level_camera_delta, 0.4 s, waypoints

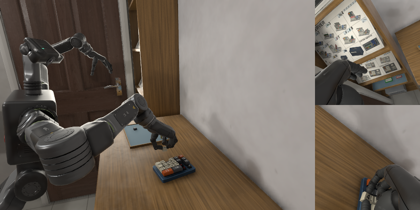R 9 391 678, 0 100 0, 99 0 17, 6, tips 18 32 107, 19 60 108, 7 45 62, -10 42 56, -22 42 51. L -354 140 1214, 0 100 0, -87 0 -49, 96, tips 15 12 123, 21 -106 124, 4 -106 125, -13 -107 122, -28 -104 102. Base. Camera 451, -1 29 96, 100 5 0

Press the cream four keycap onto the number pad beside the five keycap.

R509520468501475499495t501511495i501490495m500500500r500499501l500500500 L500500500 B500500500
